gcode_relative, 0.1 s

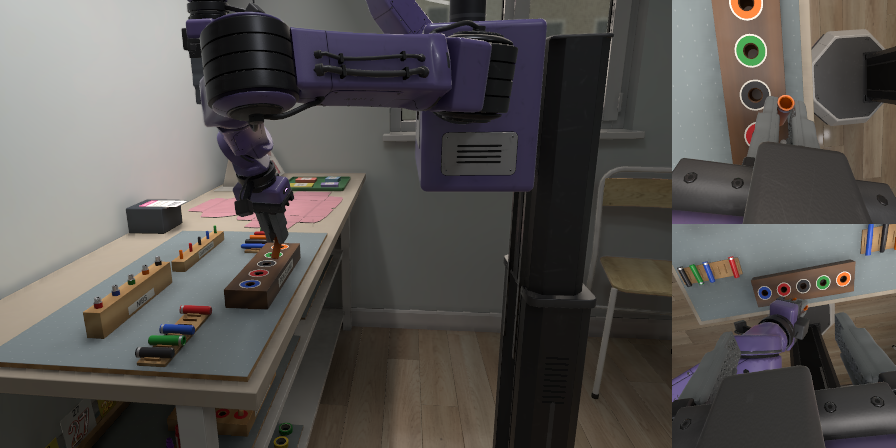R 486 51 1177, 0 0 -100, 0 -100 0, 94. L 398 24 915, -11 -40 -91, -97 25 0, 14. Base. Camera 158 915 1183, 13 -96 -26, -99 -13 -3

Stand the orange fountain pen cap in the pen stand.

T2 G91 G1 X2.3 Y-11.6 Z2.0 A-2.4 B0.1 C3.1 S0.0
